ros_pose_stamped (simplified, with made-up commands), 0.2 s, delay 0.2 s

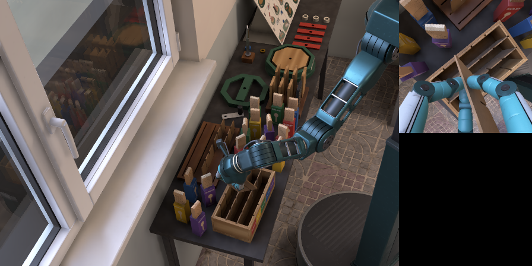R 192 540 207, 30 -16 -94, -66 -75 -9, 1, tips 0 -9 150, 10 6 152, -5 3 151. Base. Camera -586 1179 1527, 56 -39 -73, -64 -76 -9
pose: {position: {x: 0.1918, y: 0.5403, z: 0.2071}, orientation: {x: 0.918, y: -0.356, z: 0.172, w: 0.018}}
gripper: {position: 0.0008}
thumb: {thumb_x: 0.0000, thumb_y: -0.0086, thumb_z: 0.1504}
index: {index_x: 0.0098, index_y: 0.0056, index_z: 0.1515}
middle: {middle_x: -0.0054, middle_y: 0.0031, middle_z: 0.1512}
base: {forward: 0.0000, left: 0.0000, turn_left: 0.000}

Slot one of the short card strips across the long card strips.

pose: {position: {x: 0.1628, y: 0.5561, z: 0.2026}, orientation: {x: 0.860, y: -0.317, z: 0.344, w: -0.204}}
gripper: {position: 0.0000}
thumb: {thumb_x: 0.0000, thumb_y: -0.0025, thumb_z: 0.1472}
index: {index_x: -0.0033, index_y: -0.0018, index_z: 0.1440}
middle: {middle_x: 0.0054, middle_y: -0.0030, middle_z: 0.1440}
